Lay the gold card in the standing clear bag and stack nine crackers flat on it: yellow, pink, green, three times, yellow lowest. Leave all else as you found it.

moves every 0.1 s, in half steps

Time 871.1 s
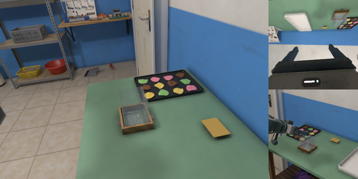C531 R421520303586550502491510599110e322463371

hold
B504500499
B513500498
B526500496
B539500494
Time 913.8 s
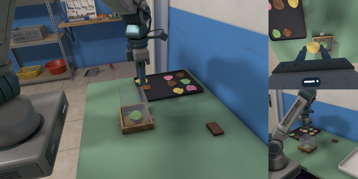C531 R496578387501600500518500402048e454475327

R457500415e439470457
R465500429e447478467
R473500450e460486477
R484500470
hold
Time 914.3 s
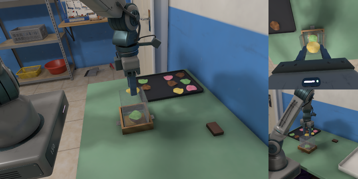C531 R490578374500600500518500402048e441469320

hold
hold
R500528498
R498556494
R500580496
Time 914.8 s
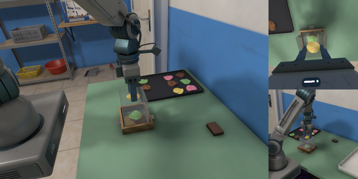C531 R489586373500600500518500402048e445471320

R500586498e560536507
R500580500e558536509
R500568500e546532511
R500548500e532522511
R500530500e520516508
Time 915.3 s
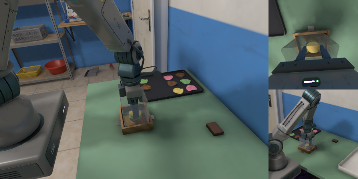C531 R489603373500600500518500402048e457479322

R500514500
hold
R500500500
hold
hold
R500500500500500500509
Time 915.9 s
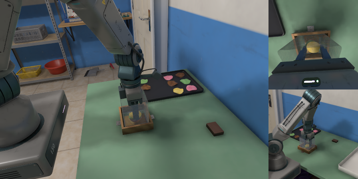C531 R489605373500600500518500402048e458480323

hold
hold
hold
R500494500
R500470500
R500440500
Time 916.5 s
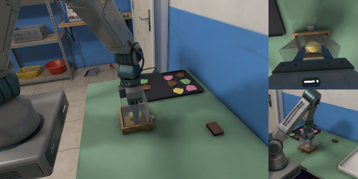C531 R489602373500600500518500402057e457479322

R500410500e440460485
R502396502e436460485
R520402516500494500500e458476491
R543422533500484502500
R571464549500476502500
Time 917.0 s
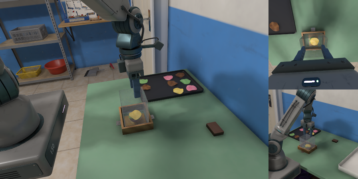C531 R493579376500600500523500403057e446472320

R589500561500470500500
R597520568500468500500e600570530
R597522568500466500500e595576536
R597524566500466500500e587578543
R597526568500468498500e579578553
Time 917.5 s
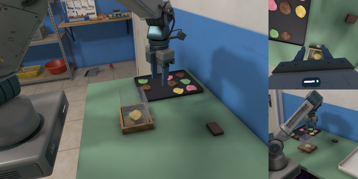C531 R517582392499600500549501413057e468488327

R595528568500468498500e573582559
R595530568500468498500e565584567
R595536566500468498500e557586575
R593540566500468498500e551592583
R589548563500468498500
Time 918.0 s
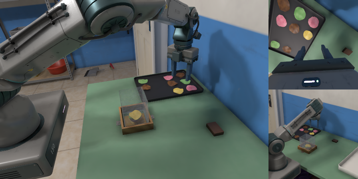C531 R541590409499600500572501430057e484510345

R583558557500472498500
R563564543500478498500
R542566529500486498500
R522552512
R508538504
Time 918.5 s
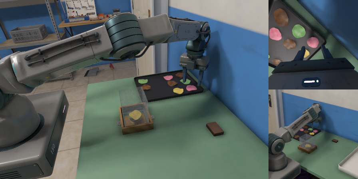C531 R555605419499600500582501443057e489530363

R502518500
R502506500500500498500
R502500500
hold
hold
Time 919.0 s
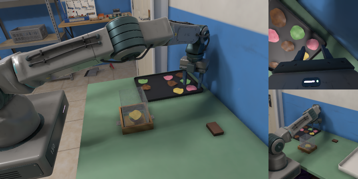C531 R555607419500600500582500443057e489531363

R500500504
R502500508
hold
hold
hold
R500506502
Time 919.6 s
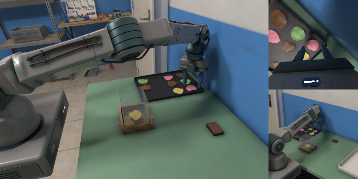C531 R556607420500600500582500443057e489532364

R500512502
R500516502
R500514502
R500510502
hold
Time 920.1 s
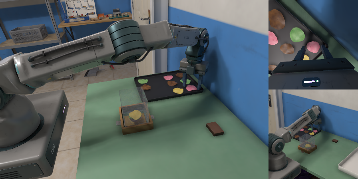C531 R556610421500600500582500443057e490534365

hold
hold
R500498500500500500494
hold
hold
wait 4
